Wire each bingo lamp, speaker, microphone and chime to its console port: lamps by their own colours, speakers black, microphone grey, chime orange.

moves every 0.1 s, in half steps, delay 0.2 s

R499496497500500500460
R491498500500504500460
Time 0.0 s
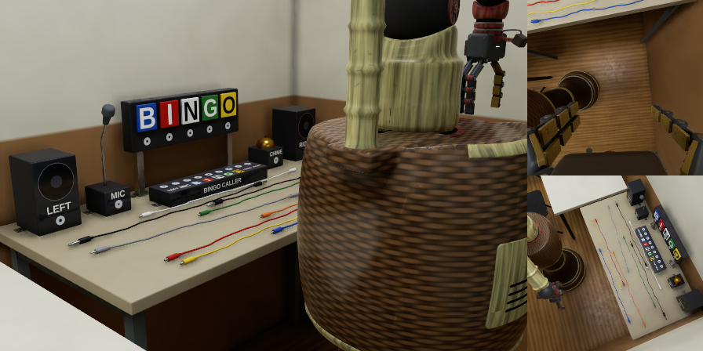C516 R630554582500600500576500565132e591408522

R479502506502510501460
R456508517504522500500
R433512528504536500460
R407518539506548501460
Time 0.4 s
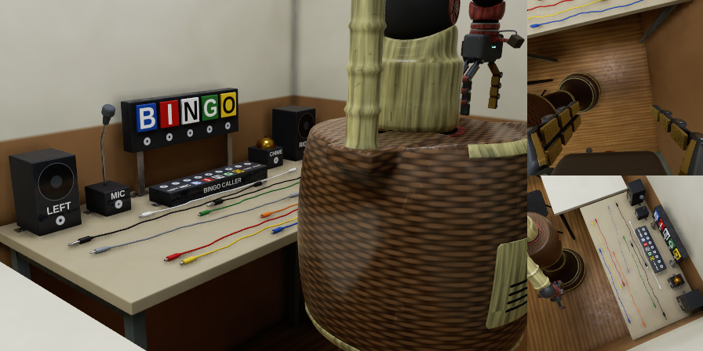C516 R628555583500600500579500561127e591408523

R390522549509558500460
R376526553509564500460
R374526554511568501460
R374526554511568501460
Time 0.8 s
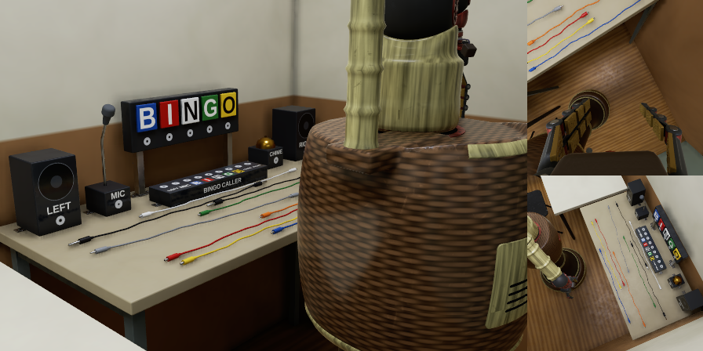C516 R608560592502600504596497528093e583409527

R374526554510568503460
R374526554510566503460
R374526554512566503461
R383524548510562503500
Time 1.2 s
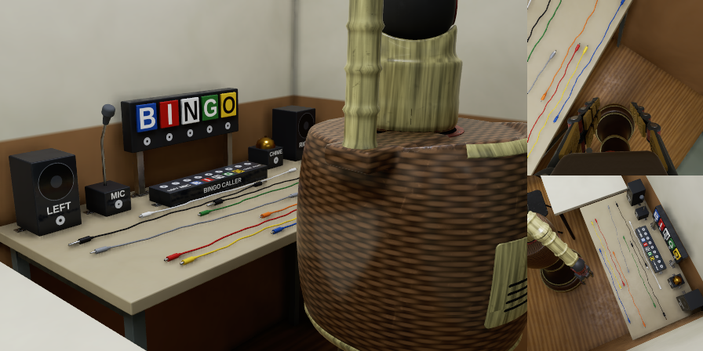C516 R585565603506599508599496485061e571412535

R399520542508554502500
R426514533508540502500
R452508521506526501500
R476502508504514502500
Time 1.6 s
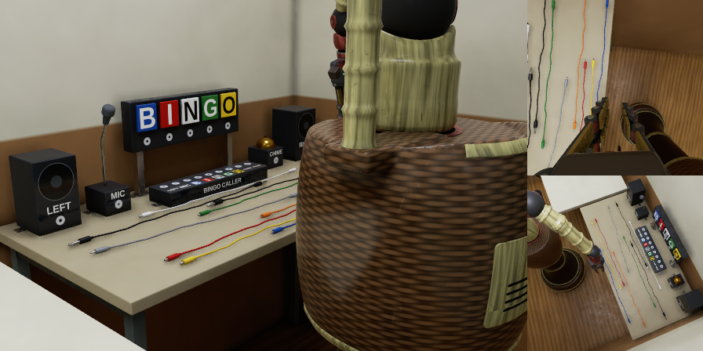C516 R558571615511599511581498441022e557419542

R490496502
hold
R499496497
hold
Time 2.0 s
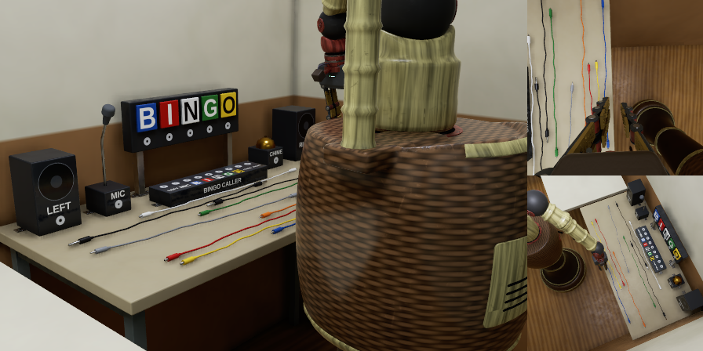C516 R554572617511599512575499434022e553421544

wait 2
R500494496
hold
R500494496
hold
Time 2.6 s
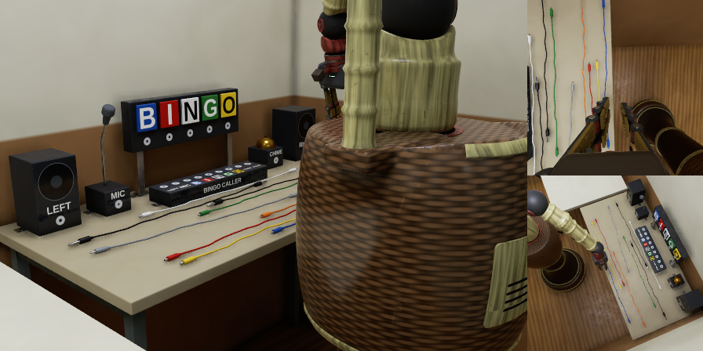C516 R554572617511599512575500434022e553421544

hold
B500499500
B503495500
B508486500
B513476499
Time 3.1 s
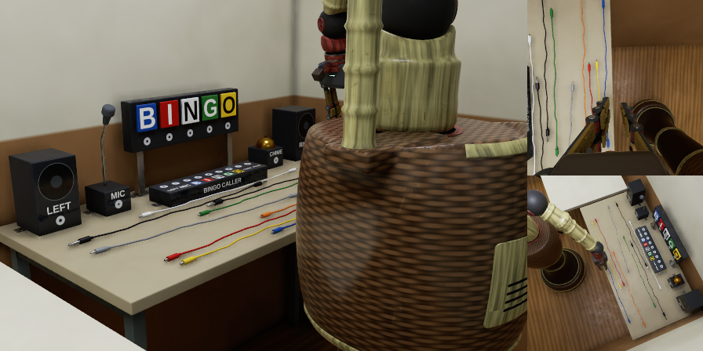C516 R554572617511599512575500434022e553421544

B518467499
B523459499
B527452499
B530446499
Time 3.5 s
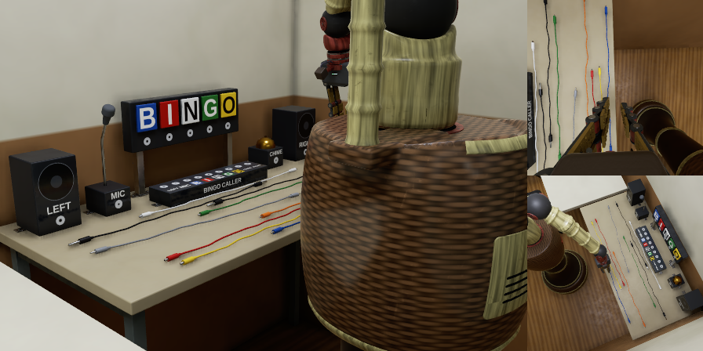C516 R557572626511599513575500434022e557421554

B532442499
R502496496 B533439498
B534438498
B534439499
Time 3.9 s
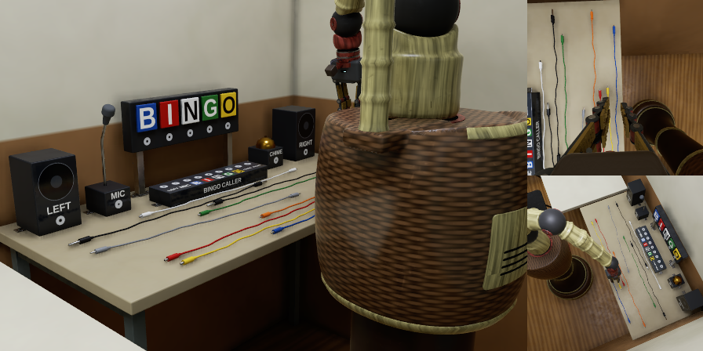C516 R566572649511599512575500434022e566421577

B532441499
B530445499
B527451499
B524457499
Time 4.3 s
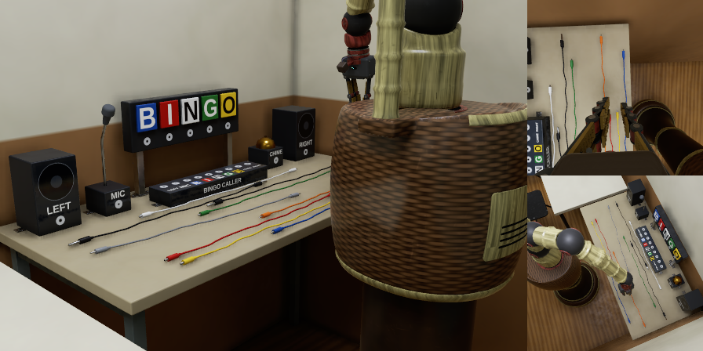C516 R578572677511599512575500434022e577421604

B519465499
B514474499
B509484499
B504493500
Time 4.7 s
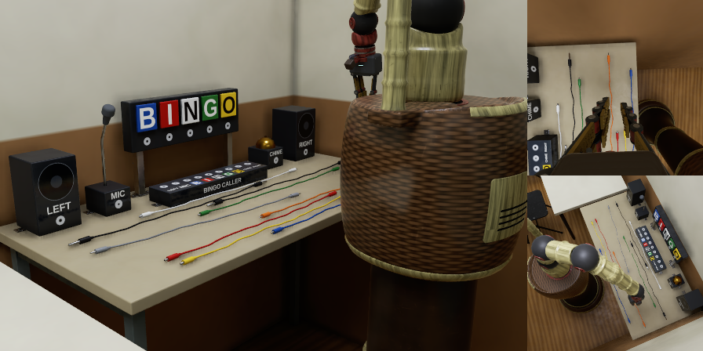C516 R585572696511599512575500433022e584420623

hold
hold
hold
hold
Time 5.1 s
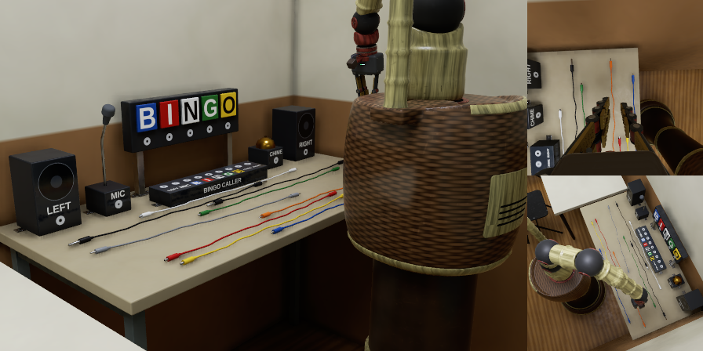C516 R587572700511599512574500433022e586420627

hold
hold
hold
hold
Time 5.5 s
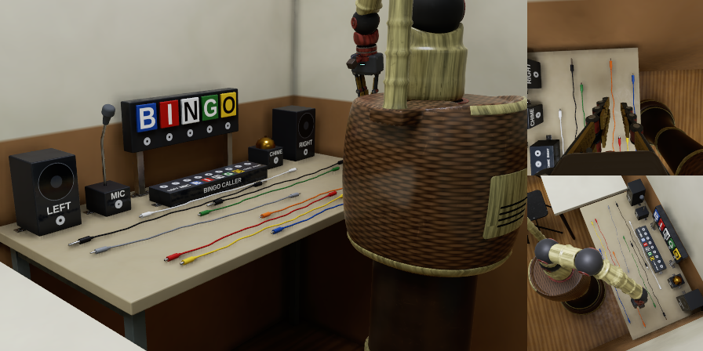C516 R587572701511599512575500433022e586421628

R498504508
R494514526
R489532550
R486546571
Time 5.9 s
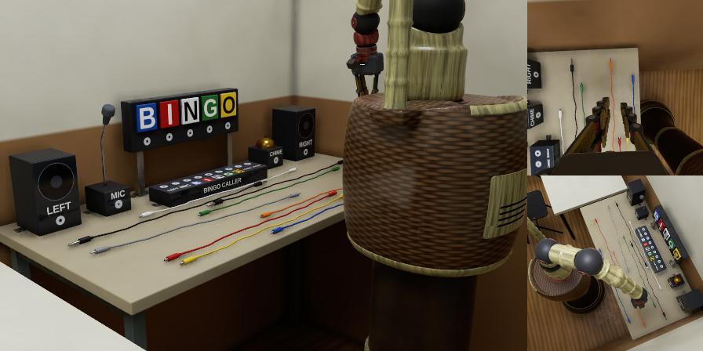C516 R587572701511599512575500433022e586421628

R482560591
R479568608
R476572613
R475574615
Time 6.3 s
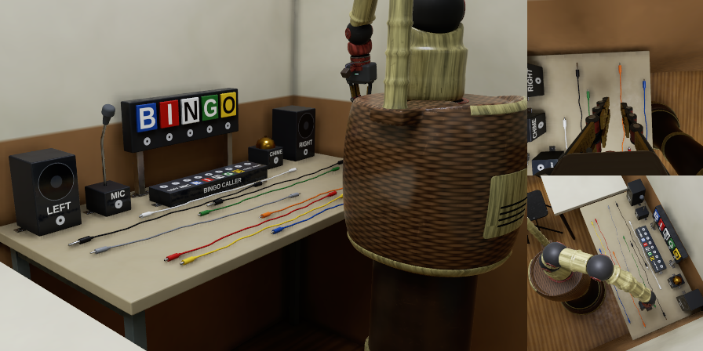C516 R584582716511599511574499433022e584433640

R477574611
R481574604
R482568591
R485560577
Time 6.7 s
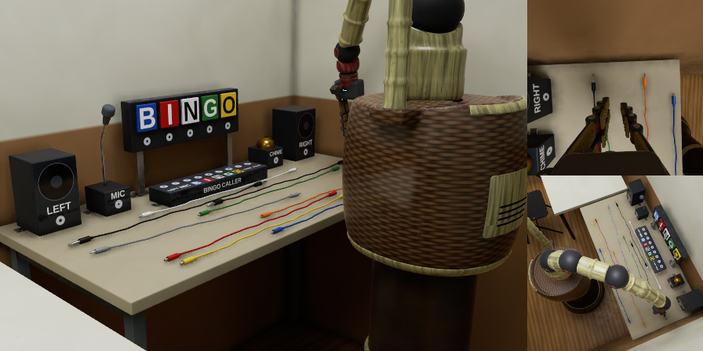C516 R579599740512599510574498433022e581457657

R489544555
R493528532
R497510514
hold
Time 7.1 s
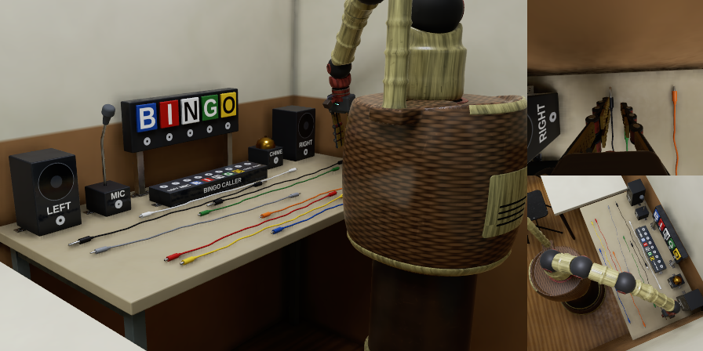C516 R576611756511599511574499433022e579479665

hold
hold
R494510490498498504500
R488524483495498506500
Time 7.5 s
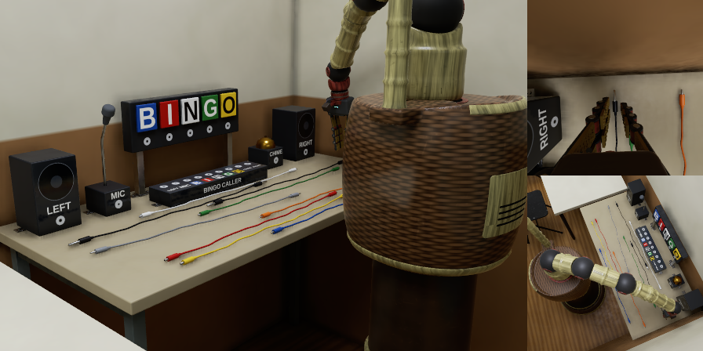C516 R576614759511599512574500433022e579482666

R485538477495500506500
R484544479495500506500
R488544483496500505500
R495536493
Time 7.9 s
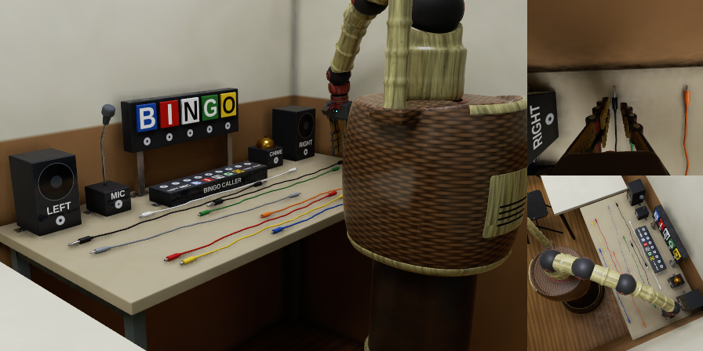C516 R574619757508599509575500434022e579486667

R499524497
R500514496
R503508495500500500478
hold
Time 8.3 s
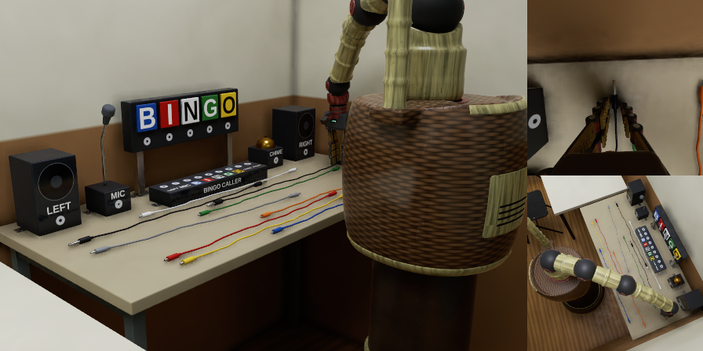C516 R572627755506600507575500434021e579493667

hold
hold
R504508493
hold
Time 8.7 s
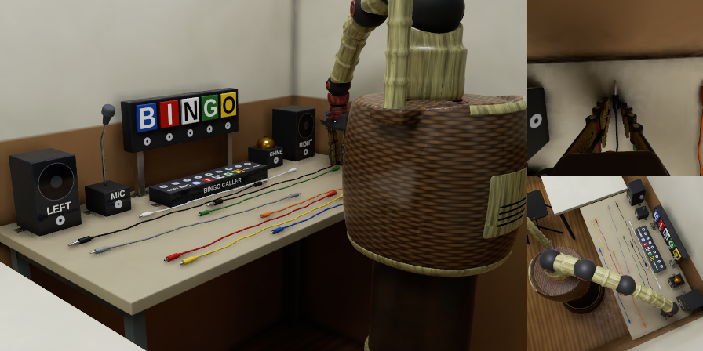C516 R572627755505600507575501434021e579494668

hold
hold
hold
hold
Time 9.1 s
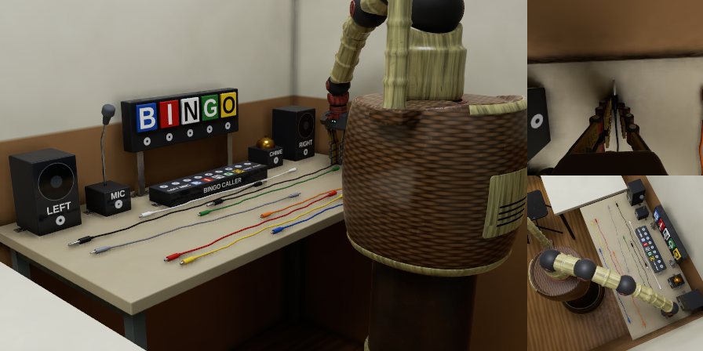C516 R571627756505600507575501434013e579494668

hold
hold
hold
R505498489
